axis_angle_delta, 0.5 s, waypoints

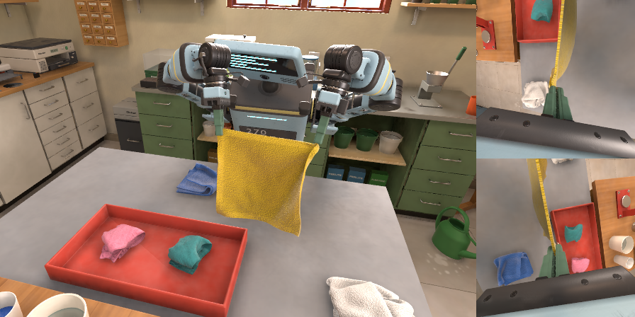R 607 -88 1118, 34 16 -93, 94 -1 35, 3. L 615 189 1133, 33 -15 -93, -92 19 -35, 2. Base. Camera 1348 124 1476, -85 -18 -50, -22 98 2

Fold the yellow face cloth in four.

right position: 0.5 -0.3 1.0; rotation: -0.85 -0.31 -0.43 3.5; gripper: 0.2
left position: 0.4 0.0 -0.4; rotation: -0.56 -0.59 0.58 0.9; gripper: 0.1
base: 0.0 0.0 0.0
